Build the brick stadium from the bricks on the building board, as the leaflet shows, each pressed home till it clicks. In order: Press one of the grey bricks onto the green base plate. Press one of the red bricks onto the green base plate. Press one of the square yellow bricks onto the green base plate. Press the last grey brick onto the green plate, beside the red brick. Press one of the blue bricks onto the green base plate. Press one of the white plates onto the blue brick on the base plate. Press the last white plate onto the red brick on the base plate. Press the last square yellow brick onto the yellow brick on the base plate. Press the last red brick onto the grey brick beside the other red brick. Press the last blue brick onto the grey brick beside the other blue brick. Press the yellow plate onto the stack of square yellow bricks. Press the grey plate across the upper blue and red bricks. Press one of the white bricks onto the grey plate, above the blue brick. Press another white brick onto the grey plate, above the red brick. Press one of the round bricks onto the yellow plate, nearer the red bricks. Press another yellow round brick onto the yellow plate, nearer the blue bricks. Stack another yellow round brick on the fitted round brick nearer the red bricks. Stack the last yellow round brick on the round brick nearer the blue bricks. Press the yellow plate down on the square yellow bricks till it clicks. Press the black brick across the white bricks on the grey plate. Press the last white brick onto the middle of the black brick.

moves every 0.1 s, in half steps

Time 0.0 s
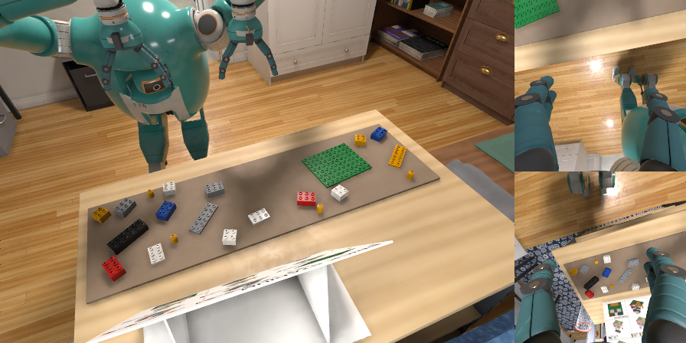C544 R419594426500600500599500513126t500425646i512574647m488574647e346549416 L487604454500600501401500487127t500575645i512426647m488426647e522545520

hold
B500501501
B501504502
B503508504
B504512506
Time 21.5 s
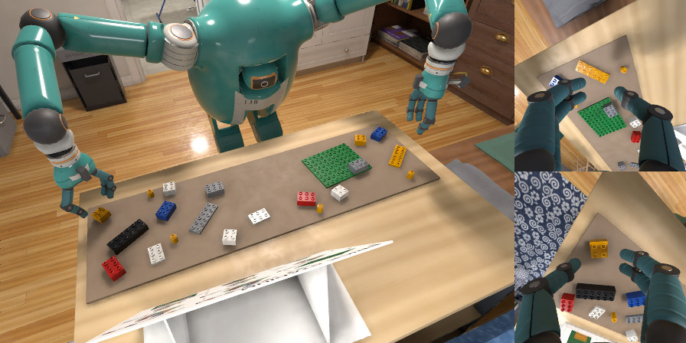C544 R390647373500600501548499588056t500463645i512536646m488536646e367565441 L598627418500600500490500401041t500529645i512472646m488472646e606557492

R492514498500498500500 L492488500
hold
hold
hold
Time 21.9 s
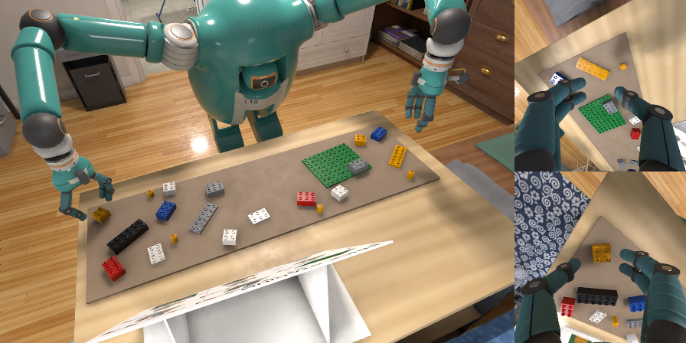C544 R389649373500600501547499588056t500463645i512536646m488536646e367565440 L597626418500600500490500401041t500529645i512472646m488472646e606557492

hold
L500500500
L506496502
L511490505
L518486510499500498500
L524484511497498497500
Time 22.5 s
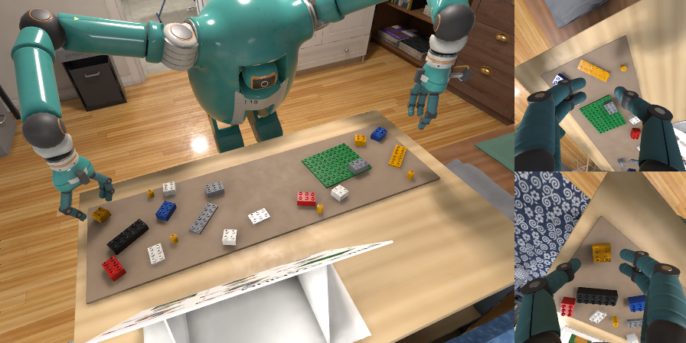C544 R389649373500600501547499588056t500463645i512536646m488536646e367565440 L599624419501600499490499401041t500529645i512472646m488472646e607556494

L529480515497498497500e505486526
L534476521497498497500e506484529
L537470524495498496500e508486536
L542470527495498496500e509488540
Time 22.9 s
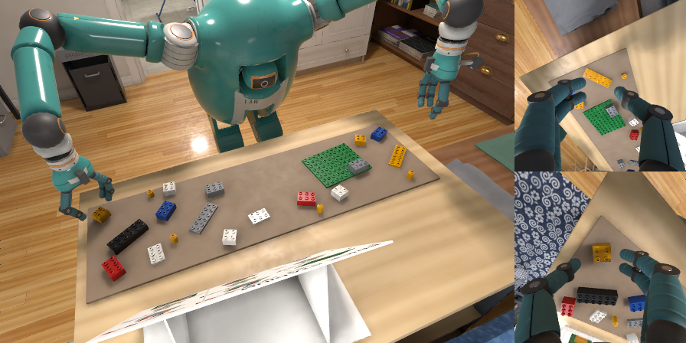C544 R389649373500600501547499588056t500463645i512536646m488536646e367565440 L607619423503600496491496400041t500529645i512472646m488472646e608553500

L545470532495500496500e510490543
L545468537495500496500e511490547
L546470541494498498500e512494552
L547474545494498498500e512498556
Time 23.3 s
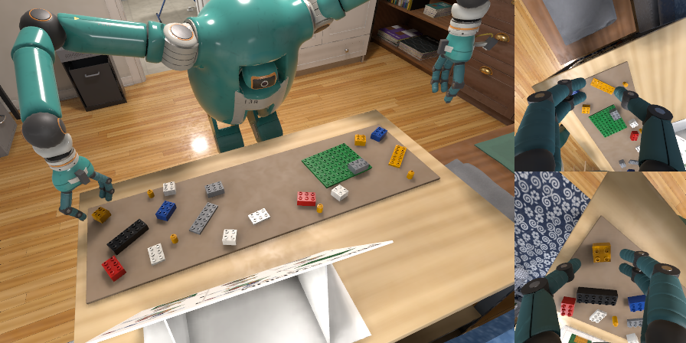C544 R389649373500600501547499588056t500463645i512536646m488536646e367565440 L616612431505600492492492401041t500529645i512472646m488472646e611551511

L544478547494498500500e514504558
L542482548493500502500e515512561
L539488549493502504500e515518561
L535496550492502506500e515524561
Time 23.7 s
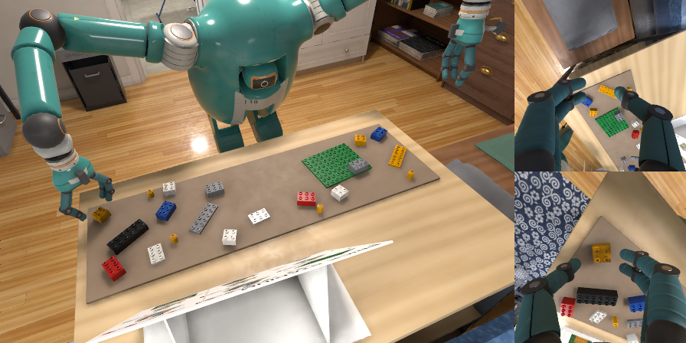C544 R389649373500600501547499588056t500463645i512536646m488536646e367565440 L626608441504599486492486401041t500529645i512472646m488472646e614554524

L527504548491504510500e517534561
L520512544490506512500e519544556
L512520537490510512500e517548549
L502530530490512514500
